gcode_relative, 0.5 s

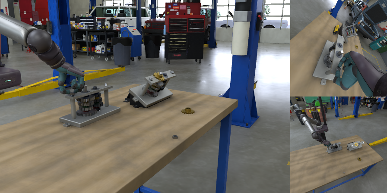R 636 63 976, 1 -1 -100, 24 97 -1, 6, tips 18 32 106, 18 61 108, 6 43 71, -10 40 63, -21 40 57. Base. Camera 1447 -638 1256, -54 80 -27, 83 56 0

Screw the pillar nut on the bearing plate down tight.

G91 G1 X-1.9 Y-1.3 Z-1.1 A-0.1 B0.1 C-49.6 S0.0
M100 (thumb) -0.3 2.8 -0.6
M100 (index) 1.1 -2.3 -0.5
M100 (middle) 0.1 0.1 -4.6
M100 (ring) 0.1 1.0 -3.6
M100 (little) -0.3 1.1 -2.7
